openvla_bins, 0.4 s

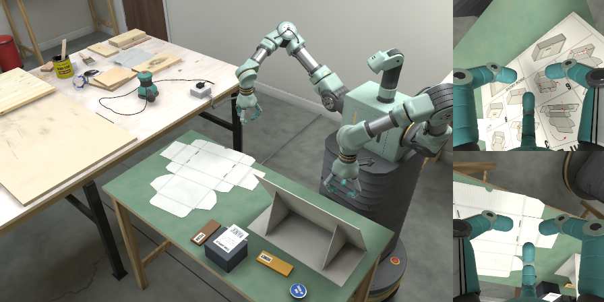R 95 -141 1854, 5 79 62, 63 45 -63, 35, tips 0 -30 134, 20 12 131, -20 12 131. L 416 143 1441, 5 79 61, 63 45 -63, 39, tips 0 32 136, 22 -12 132, -22 -12 132. Base. Camera 1236, -4 -79 -62

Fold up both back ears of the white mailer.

128 128 128 128 128 128 66 128 130 128 128 128 128 128 128 128 128 128 128 128 128 128 66 128 126 128 128 128 128 128 128 128 128 128 128
